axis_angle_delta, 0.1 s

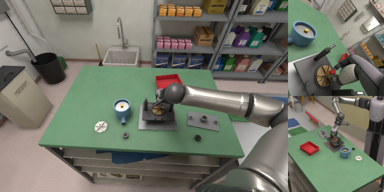R 477 -250 105, 1 0 -100, 99 -16 1, 1, tips 12 28 105, 14 48 105, 5 36 55, -8 34 50. Base. Head -22 48. Camera 124 -31 619, 62 -25 -74, -38 -93 0

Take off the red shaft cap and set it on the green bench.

position: 0.0 0.0 0.7; gripper: 0.0; thumb: 0.6 3.0 -1.5; index: 0.5 -2.6 -1.4; middle: 0.0 0.0 -0.1; ring: 0.0 0.1 -0.2
base: 0.0 0.0 0.0
